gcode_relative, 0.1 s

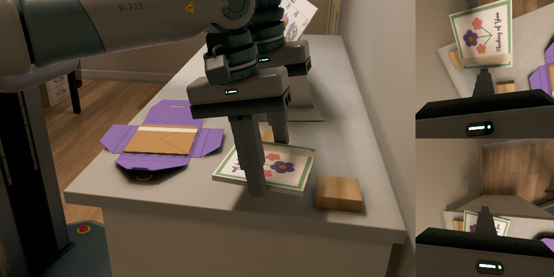R 734 -176 900, 22 2 -98, -97 -12 -22, 0. L 715 -13 901, 21 3 -98, -97 -11 -21, 0. Base. Camera 914 -654 1224, -43 79 -44, 88 47 -2

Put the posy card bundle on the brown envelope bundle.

T1 G91 G1 X-19.1 Y-10.0 Z-0.7 A-0.1 B-0.3 C-0.4 S0.5
T2 G91 G1 X-17.3 Y-9.7 Z0.4 A-0.4 B0.3 C-0.7 S0.3
